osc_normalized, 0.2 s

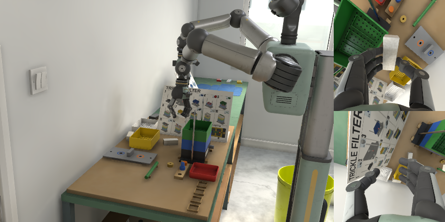R 574 -341 330, -1 -1 -100, -45 89 0, 44, tips 0 -32 145, 23 30 147, 0 30 147, -23 30 147. L 517 -61 229, 0 13 -99, 84 54 8, 24, tips 0 21 144, 23 -20 146, 0 -20 146, -23 -20 146. Base. Camera 151 1503 739, 25 -92 -29, -96 -28 4

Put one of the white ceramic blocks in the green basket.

[0.000, 0.000, 0.000, 0.000, 0.000, 0.000, 0.30, 0.000, 0.000, 0.000, 0.000, 0.000, 0.000, 0.000, 0.000, 0.000, 0.000, 0.000, 0.000, -0.111, 0.010, 0.068, 0.023, -0.032, 0.217, 0.86, 0.000, 0.007, 0.004, 0.000, -0.008, 0.001, 0.000, 0.000, 0.000, 0.000, 0.000, 0.000, 0.000, 0.000, 0.000]
